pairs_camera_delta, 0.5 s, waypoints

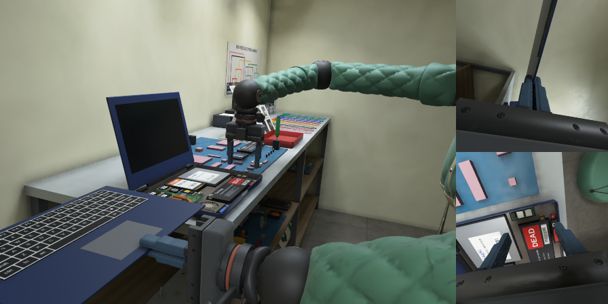R 48 32 1069, -5 97 23, 93 13 -35, 76. L -113 136 501, -93 -13 35, 5 -97 -23, 3. Base. Camera 343, 6 -97 -23

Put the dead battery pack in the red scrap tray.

R: position x=-34 y=+20 z=-92 rotation rx=-0.1 ry=-0.1 rz=+0.2 | L: position x=+1 y=-2 z=+0 rotation rx=+0.2 ry=-0.1 rz=+0.6 grip=-3 | base forward=+0 left=+0 turn_left=+0.0
